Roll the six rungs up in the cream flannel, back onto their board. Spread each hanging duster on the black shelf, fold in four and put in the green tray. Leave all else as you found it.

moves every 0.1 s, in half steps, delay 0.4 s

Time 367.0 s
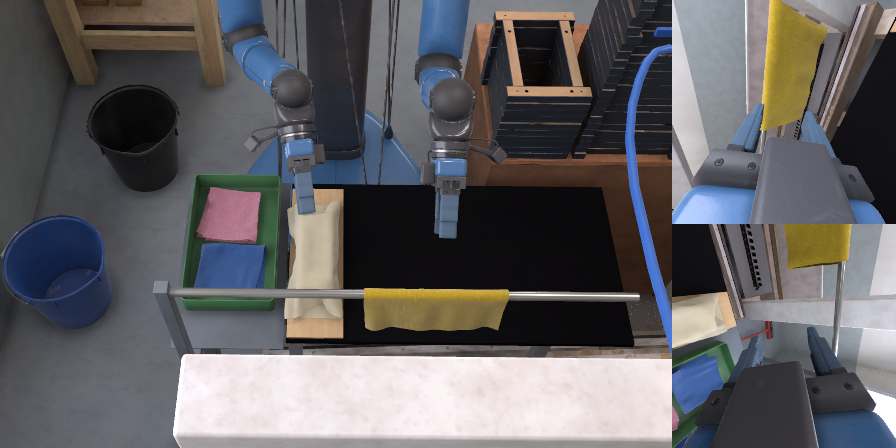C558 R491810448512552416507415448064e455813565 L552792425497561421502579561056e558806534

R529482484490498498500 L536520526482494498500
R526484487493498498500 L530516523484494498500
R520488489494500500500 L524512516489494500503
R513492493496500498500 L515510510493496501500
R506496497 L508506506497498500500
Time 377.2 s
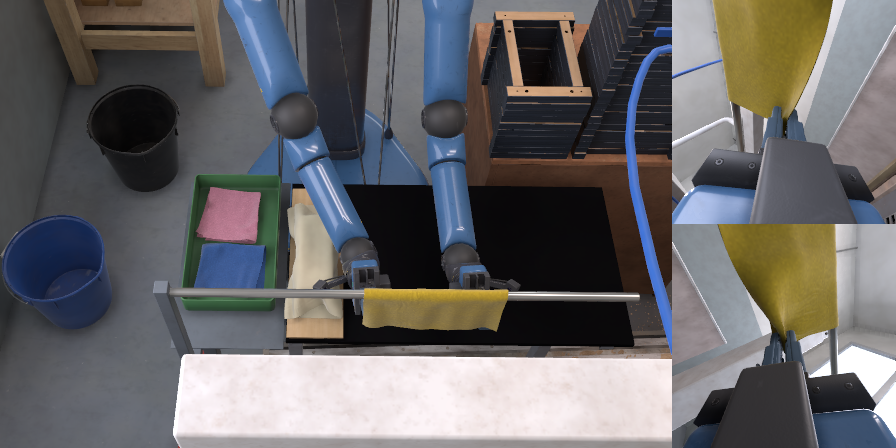C558 R521825401508448415496414551009e483818514 L574827400506447416504585447009e564833525

hold
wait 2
R498496504 L500496506503500500500
R498494507501500501500 L498492510
R498492513504500502500 L498486516504500502500
R498486518506500500500 L499484520507500502500
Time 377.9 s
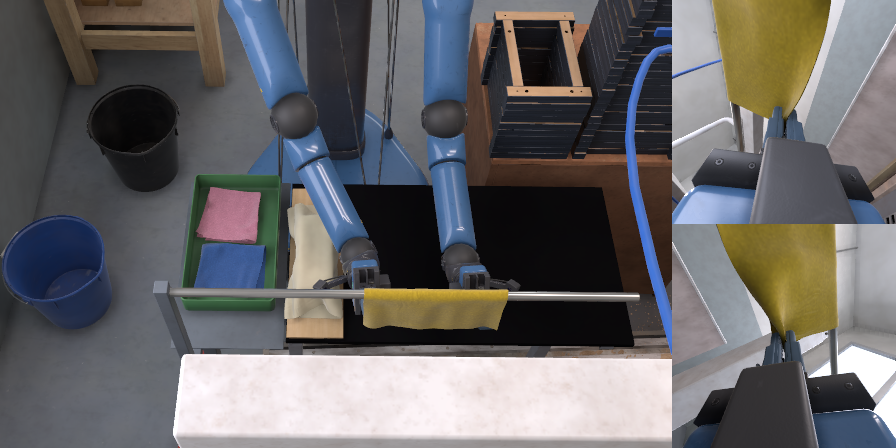C558 R521825401508448415496414551008e483818514 L574827400506447416504585447008e564833525

R497484523508500500500 L498482524508500500500
R495482524508500500500 L499480525508500500500
R497484523507500502500 L498480524508500500500
R498486521506500500500 L498482521506500500500
R498488516 L498488516503500500500
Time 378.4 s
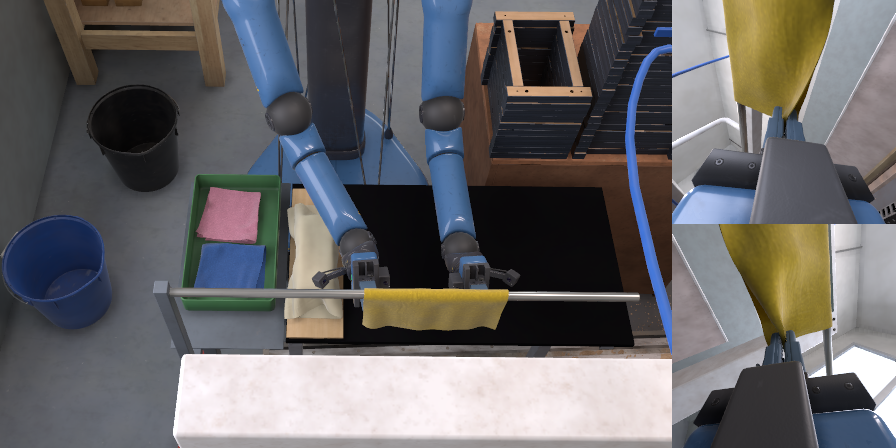C558 R521823404508452413496412548008e480825521 L573824403506451413503587451008e564836531

R498492510503498500500 L498492510503500500500
hold
hold
R501500501
L501498501
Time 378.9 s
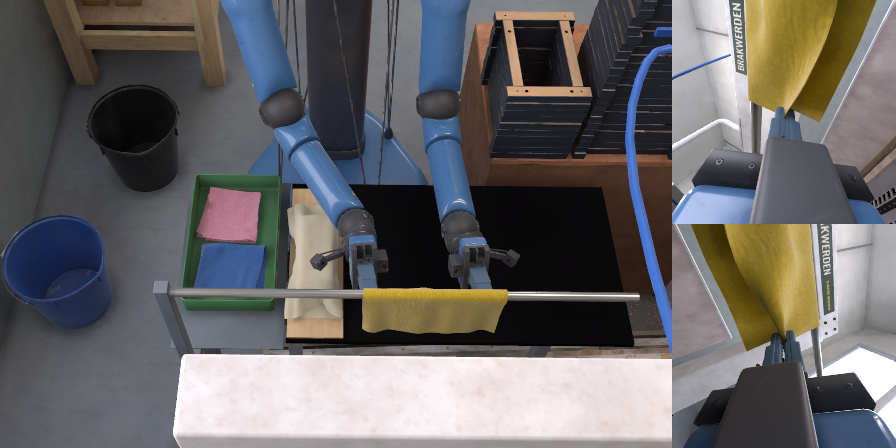C558 R520820409508457410496410543008e476832530 L573820409506456410503590457002e563840541

L501498501
hold
hold
R498496504503502500500 L498496504503500500500
R498490510506502500500 L498492510506500500500
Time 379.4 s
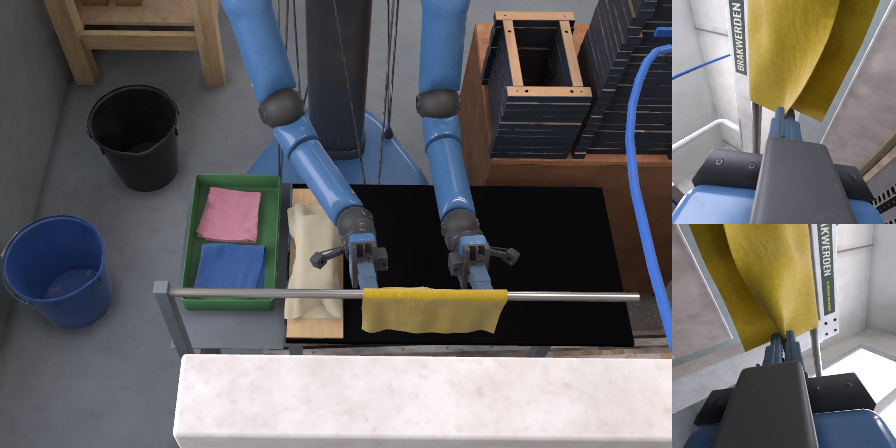C558 R520819410509458410496409542008e475833531 L573819409506457410503590457002e563840542

R498484518510500502500 L499486520510500502500
R496480525513500502500 L498480527513500502500
R496476531516500502500 L496474531517500500500
R498474535517500500500 L498474535518500502500
R498474538518500502500 L499474537518498502500
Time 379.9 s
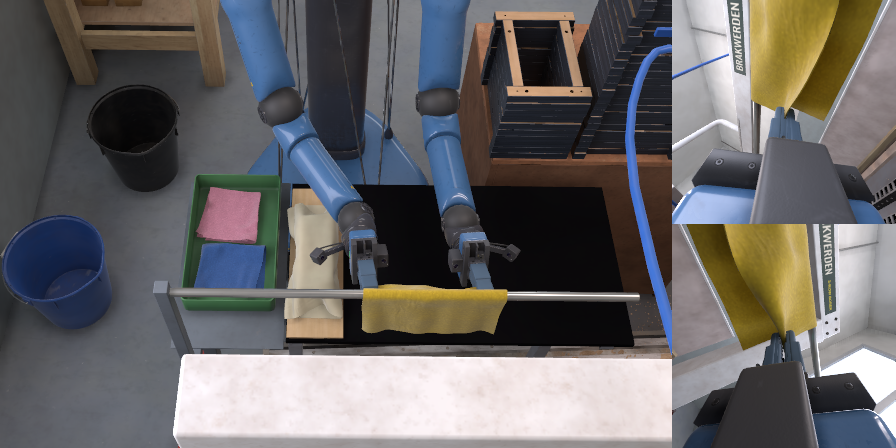C558 R520818411508460409496409540008e475833533 L573819410506459409503591459002e563840543

R496476537518500502500 L498476535520500501500
R498478532518500502500 L498478535518502502500
R499484531518500502500 L496482534517500500500
R499486531518500502500 L496486531517500500500
R498488532518500502500 L498486530518500502500
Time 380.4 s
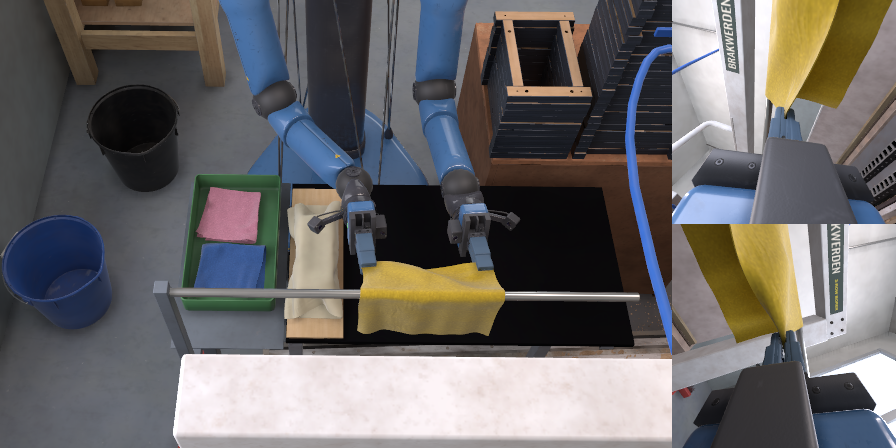C558 R519812420509474404498403526008e471838542 L572812419507474404502597474002e562843554

R498488532520500503500 L499488531518500502500
R496488531520500503500 L498488532520500501500
R498490530518500502500 L498490532520500501500
R499492531518500502500 L498490530520500501500
R498492530521500502500 L498492530520500503500
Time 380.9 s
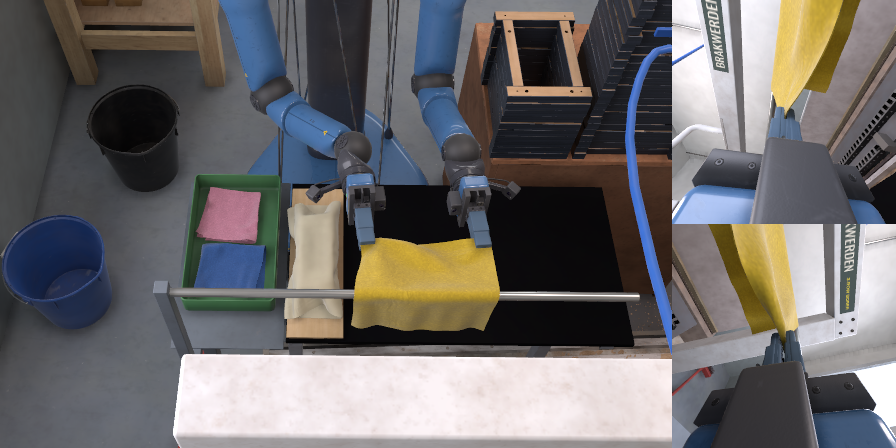C558 R519807430509493401499400507008e469840548 L571807429507493400501600493002e562844560

R498494530521500502500 L498494530520500503500
R498496530521502502500 L499496528520500501500
R498496530521502502500 L499496528523500501500
R498496530521500502500 L498496530524500502500
R498498530521500502500 L498498530523500501500
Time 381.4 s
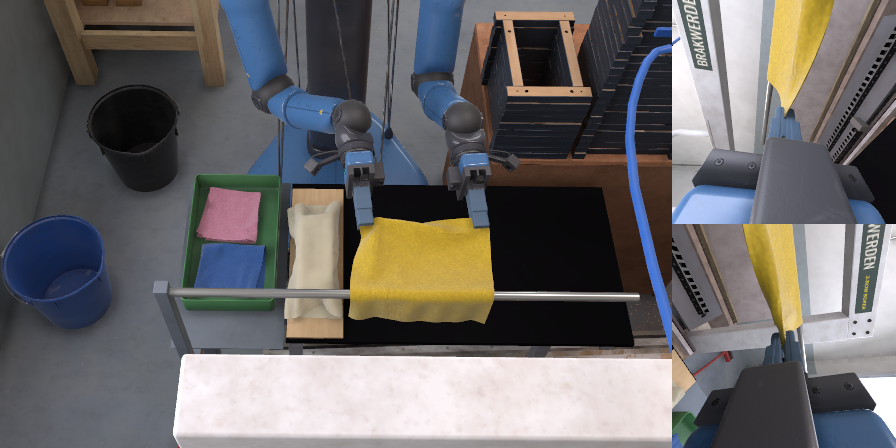C558 R518805438509513401502401487007e470840549 L571805438507512401499599512002e562844561

R498498527521500502500 L498500527521500502500
R498498524520500501500 L498500524518500502500
R498500518516500502500 L498498518516500502500
R498498510510500502500 L498498510511500500500
R498498504 L498500504
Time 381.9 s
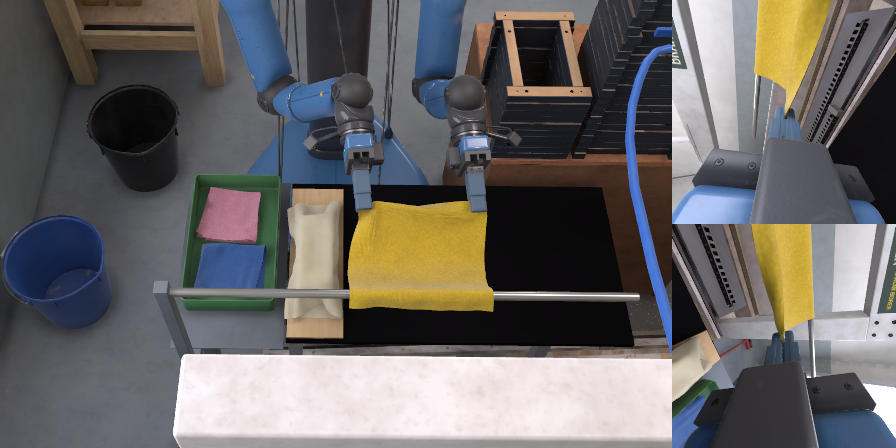C558 R518804447509533406503405468005e473839547 L570804446507532406498595532002e562843557

hold
hold
hold
hold
hold
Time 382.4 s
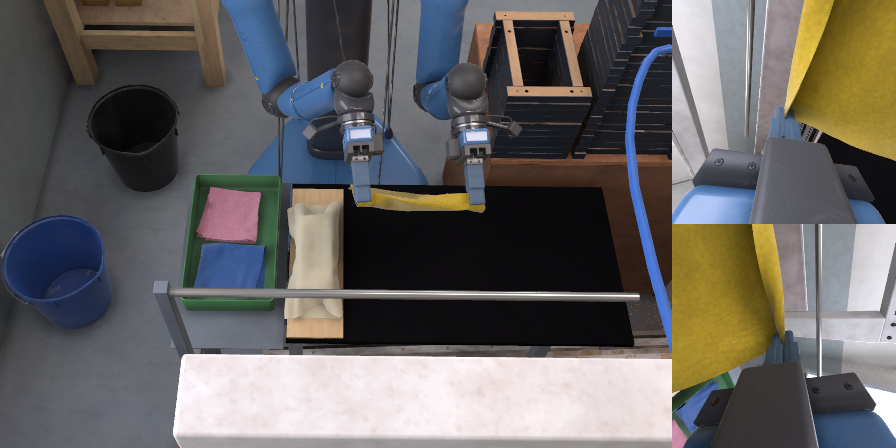C558 R517804450508542410504409458005e476837544 L570804449507542409497591542002e562842552

hold
hold
hold
hold
hold
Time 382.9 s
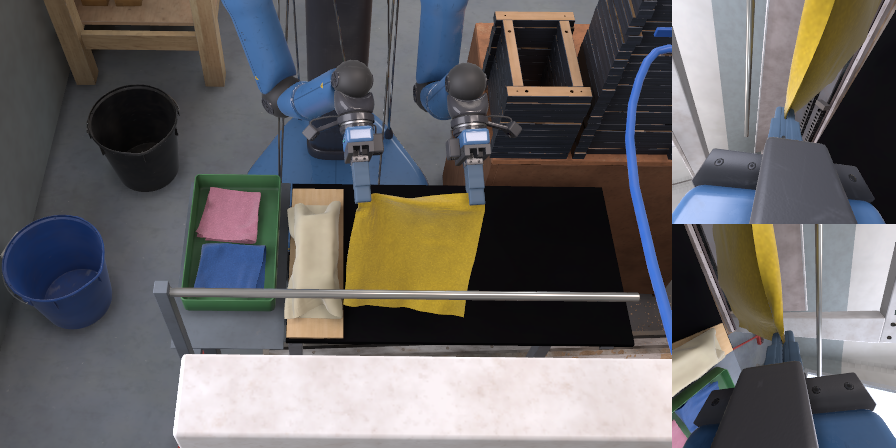C558 R517804450508542410504409458005e476837544 L570804449507542409497591542002e562842552

hold
hold
hold
hold
hold
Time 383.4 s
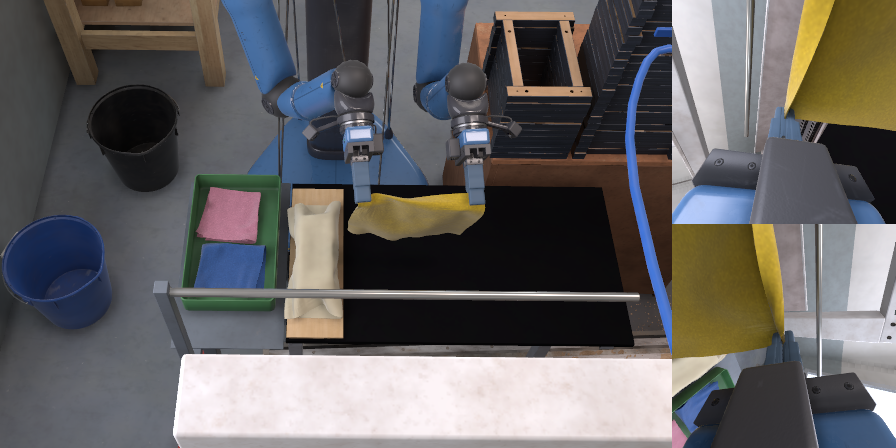C558 R517804450508542410504409458005e476837544 L570804449507542409497591542002e562842552

hold
hold
hold
hold
hold
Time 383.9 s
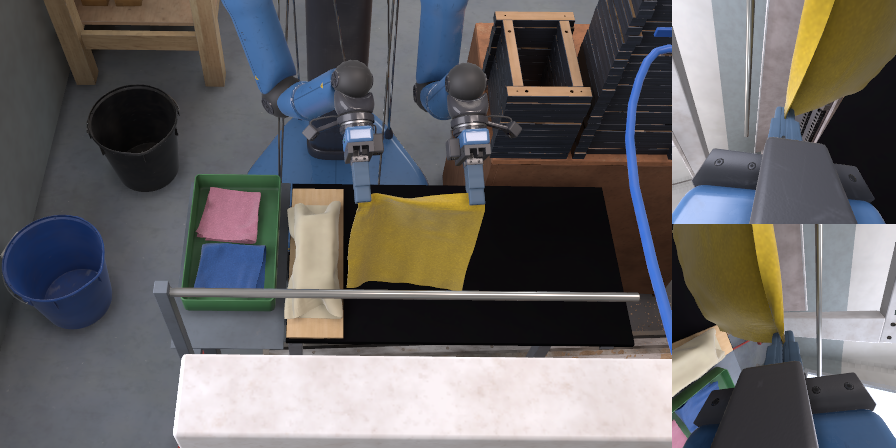C558 R517804450508542410504409458005e476837544 L570804449507542409497591542002e562842552

hold
hold
hold
hold
hold
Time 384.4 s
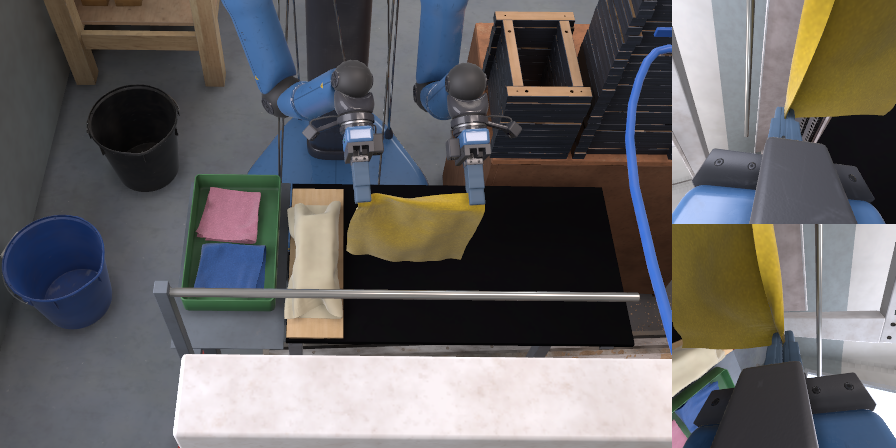C558 R517804450508542410504409458005e476837544 L570804449507542409497591542002e562842552

hold
hold
hold
hold
hold
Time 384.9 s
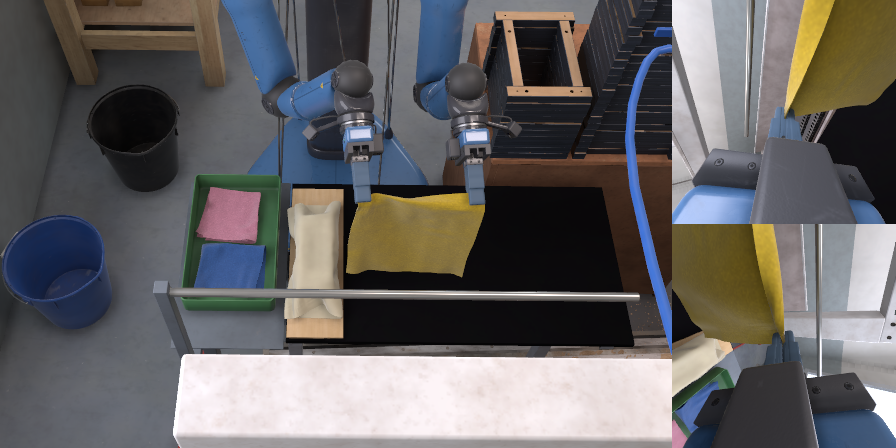C558 R517804450508542410504409458005e476837544 L570804449507542409497591542002e562842552

hold
hold
hold
hold
hold
